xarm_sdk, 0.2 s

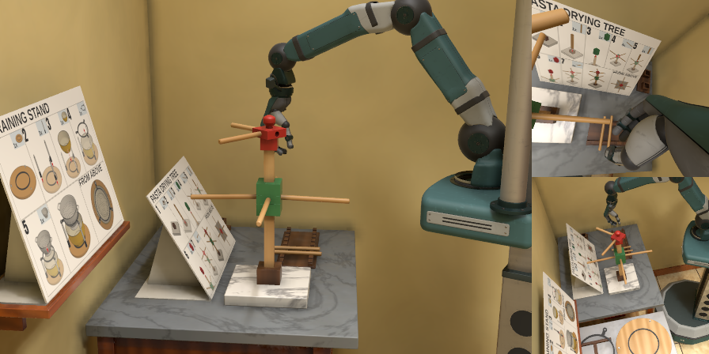R 564 69 331, -56 9 -83, 82 -11 -56, 20, tips 15 29 124, 21 64 125, 4 64 125. Base. Camera -419 1698 754, 52 -81 -26, -84 -54 0
arm.set_servo_cartesian([563.5, 68.9, 331.2, -145.6, -0.6, 81.9])
arm.set_gripper_position(176)
arm.move_thumb(15.2, 29.5, 124.3)
arm.move_index(20.6, 64.4, 125.4)
arm.move_middle(4.0, 64.4, 125.2)
base.move(0.0, 0.0, 0.0)

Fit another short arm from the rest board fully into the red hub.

arm.set_servo_cartesian([565.8, 42.0, 273.3, -145.0, -1.0, 67.2])
arm.set_gripper_position(177)
arm.move_thumb(15.4, 29.6, 124.3)
arm.move_middle(4.0, 64.0, 125.1)
base.move(-0.2, 0.0, 0.0)
